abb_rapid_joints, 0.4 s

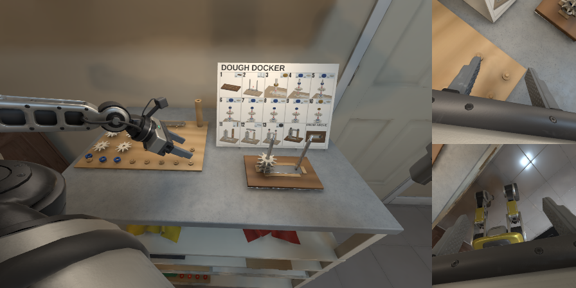R joints 107 35 -65 113 -61 115 -93, 319 -121 288, 0 0 -100, 0 -100 0, 110. L joints 62 109 -82 130 -83 26 -16, 369 354 75, 61 -35 -71, -49 -87 0, 68. Torso joints 410. Base. Head 35 40. Camera 110 49 413, 63 44 -64, 57 -82 0
T_ROB_R: MoveAbsJ [107.5,34.9,-65.2,112.6,-60.9,114.7,-92.5], vmax, fine, tool0;
T_ROB_R: g_MoveTo 110.0;
T_ROB_L: MoveAbsJ [62.1,108.8,-81.8,129.5,-83.0,26.1,-15.9], vmax, fine, tool0;
T_ROB_L: g_MoveTo 67.8;
Set_torso [409.6];
Set_base [0.0,0.0,0.0];
Set_head [35.1,39.9];

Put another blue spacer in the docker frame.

T_ROB_R: MoveAbsJ [107.7,34.8,-65.2,112.4,-60.8,114.9,-92.6], vmax, fine, tool0;
T_ROB_L: MoveAbsJ [73.1,122.5,-95.3,122.8,-57.4,31.7,-50.0], vmax, fine, tool0;
Set_torso [408.0];
